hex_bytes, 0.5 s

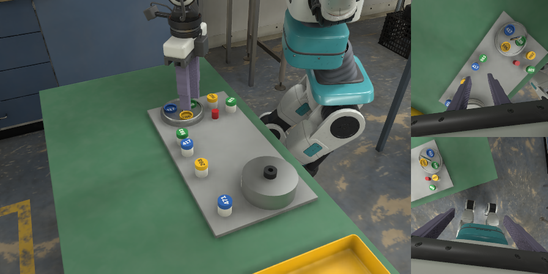R 113 339 1194, 0 100 0, 7 0 100, 128. L -45 488 738, 1 100 0, 36 -1 93, 43. Camera 664, -1 63 77, 100 2 0

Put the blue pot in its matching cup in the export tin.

7A77FB80180080080000086674CBC77FC7F7A4FAA7
